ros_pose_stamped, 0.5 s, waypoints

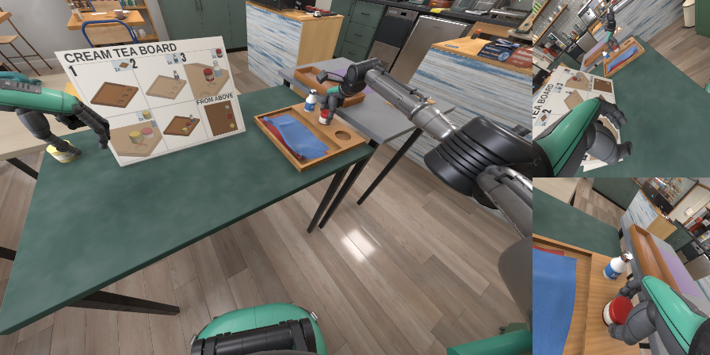R 750 -350 46, 0 2 -100, 99 -15 -1, 42, tips 15 17 124, 23 73 126, 6 74 125, -10 42 56, -22 42 51. L 513 306 162, 0 1 -100, -50 87 1, 30, tips 15 -24 124, 24 -69 125, 6 -69 125, -10 -41 66, -21 -39 60. Base. Camera 172 -13 420, 62 -12 -77, -15 -99 3
right_pose: {position: {x: 0.7505, y: -0.3500, z: 0.0463}, orientation: {x: -0.757, y: -0.653, z: -0.006, w: 0.009}}
right_gripper: {position: 0.0419}
right_thumb: {thumb_x: 0.0148, thumb_y: 0.0169, thumb_z: 0.1243}
right_index: {index_x: 0.0234, index_y: 0.0734, index_z: 0.1255}
right_middle: {middle_x: 0.0058, middle_y: 0.0742, middle_z: 0.1252}
right_ring: {ring_x: -0.0101, ring_y: 0.0425, ring_z: 0.0560}
right_little: {little_x: -0.0219, little_y: 0.0419, little_z: 0.0508}
left_pose: {position: {x: 0.5126, y: 0.3060, z: 0.1618}, orientation: {x: 0.257, y: -0.966, z: -0.003, w: 0.002}}
left_gripper: {position: 0.0303}
left_thumb: {thumb_x: 0.0149, thumb_y: -0.0240, thumb_z: 0.1243}
left_index: {index_x: 0.0237, index_y: -0.0694, index_z: 0.1252}
left_middle: {middle_x: 0.0063, middle_y: -0.0691, middle_z: 0.1253}
left_ring: {ring_x: -0.0097, ring_y: -0.0407, ring_z: 0.0658}
left_little: {little_x: -0.0213, little_y: -0.0391, little_z: 0.0596}
base: {forward: 0.0000, left: 0.0000, turn_left: 0.000}

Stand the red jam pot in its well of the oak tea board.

right_pose: {position: {x: 0.7504, y: -0.3497, z: 0.0434}, orientation: {x: -0.757, y: -0.653, z: -0.005, w: 0.008}}
right_gripper: {position: 0.0273}
right_thumb: {thumb_x: 0.0156, thumb_y: 0.0350, thumb_z: 0.1212}
right_index: {index_x: 0.0226, index_y: 0.0653, index_z: 0.1242}
right_middle: {middle_x: 0.0058, middle_y: 0.0662, middle_z: 0.1230}
right_ring: {ring_x: -0.0102, ring_y: 0.0431, ring_z: 0.0558}
right_little: {little_x: -0.0215, little_y: 0.0419, little_z: 0.0507}
left_pose: {position: {x: 0.5124, y: 0.3062, z: 0.1618}, orientation: {x: 0.257, y: -0.966, z: -0.003, w: 0.001}}
left_gripper: {position: 0.0307}
left_thumb: {thumb_x: 0.0148, thumb_y: -0.0240, thumb_z: 0.1243}
left_index: {index_x: 0.0238, index_y: -0.0697, index_z: 0.1253}
left_middle: {middle_x: 0.0063, middle_y: -0.0691, middle_z: 0.1252}
left_ring: {ring_x: -0.0097, ring_y: -0.0409, ring_z: 0.0653}
left_little: {little_x: -0.0211, little_y: -0.0393, little_z: 0.0601}
